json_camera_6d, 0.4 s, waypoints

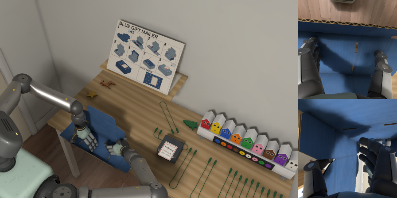R -202 250 1649, -49 -19 85, -78 53 -33, 54, tips 0 -36 145, 23 36 146, 0 36 146, -23 36 146. L -383 253 1684, -3 67 74, -86 -40 32, 126, tips 0 76 144, 23 -74 146, 0 -75 146, -23 -75 146. Base. Camera 2243, 3 -66 -75
{"right": {"position": [-0.202, 0.250, 1.649], "rotation": [0.386, 0.830, 0.402, -0.784, 0.525, -0.331], "gripper": 0.054, "thumb": [0.000, -0.036, 0.145], "index": [0.023, 0.036, 0.146], "middle": [0.000, 0.036, 0.146], "ring": [-0.023, 0.036, 0.146]}, "left": {"position": [-0.383, 0.253, 1.684], "rotation": [-0.507, 0.629, -0.590, -0.861, -0.396, 0.319], "gripper": 0.126, "thumb": [0.000, 0.076, 0.144], "index": [0.023, -0.074, 0.146], "middle": [0.000, -0.075, 0.146], "ring": [-0.023, -0.075, 0.146]}, "base": [0.000, 0.000, 0.000]}

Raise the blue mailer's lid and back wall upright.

{"right": {"position": [-0.203, 0.261, 1.660], "rotation": [0.385, 0.830, 0.402, -0.784, 0.525, -0.332], "gripper": 0.052, "thumb": [0.000, -0.034, 0.144], "index": [0.023, 0.035, 0.146], "middle": [0.000, 0.036, 0.146], "ring": [-0.023, 0.036, 0.146]}, "left": {"position": [-0.384, 0.261, 1.693], "rotation": [-0.507, 0.619, -0.600, -0.861, -0.403, 0.311], "gripper": 0.118, "thumb": [0.000, 0.063, 0.145], "index": [0.023, -0.061, 0.146], "middle": [0.000, -0.062, 0.146], "ring": [-0.023, -0.061, 0.146]}, "base": [0.000, 0.000, 0.000]}
